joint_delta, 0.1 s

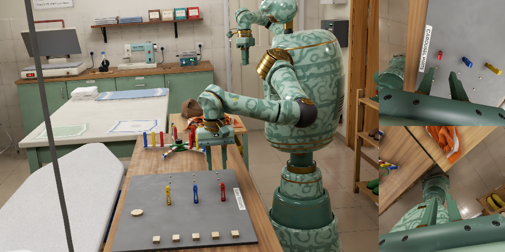R joints 131 45 -91 130 -92 113 -132, 298 -159 329, 0 0 -100, 0 -100 0, 21. L joints 128 133 -103 103 122 -135 -40, 125 649 121, 0 -1 -100, 88 48 -1, 33. Torso joints 369. Base. Camera -371 1798 598, 44 -86 -27, -90 -44 -7

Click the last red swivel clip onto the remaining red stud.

L520526484474448521421500 B500500500
